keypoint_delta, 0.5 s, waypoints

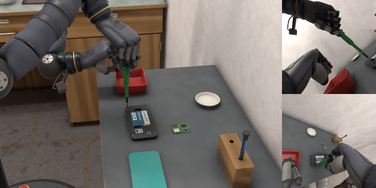R -42 467 822, -1 100 -9, 90 -3 -43, 3, tips 16 34 124, 16 59 125, 6 45 63, -10 43 56, -22 42 50. L -40 527 937, 85 49 19, -51 86 6, 0, tips 21 -44 80, 18 -48 125, 6 -43 74, -10 -40 67, -22 -39 60. Base. Camera 1489, 0 56 83, 100 1 0

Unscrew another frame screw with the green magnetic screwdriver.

R499503500504500498496500502t500519493i504482492m500500500r500499500l500500500 L500500500t500500499i500500500m500500500r500500500l500500500 B500500500
